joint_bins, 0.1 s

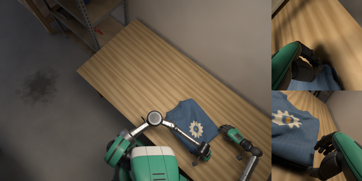R joints 76 66 -46 77 121 -78 -60, 578 -331 902, 6 25 -97, 39 88 26, 45, tips 15 17 124, 21 77 125, 4 77 125, -13 77 122, -27 79 109. L joints 109 -14 -87 79 91 -69 -1, 366 -262 864, 5 23 -97, 4 97 23, 0, tips 18 -44 122, 22 -58 126, 6 -56 126, -12 -49 122, -27 -51 109. Torso joints 141. Base. Camera 178 140 2077, 26 17 -95, 56 -83 0

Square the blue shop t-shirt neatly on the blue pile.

127 127 128 126 129 128 126 119 128 128 128 128 128 128 128 128 128 128 128 128 128 128 128 128 128 128 128 128 128 128 0 128 128 128 128 128 128 128 128 128 128 128 128 128 128 128 128 128 128 128
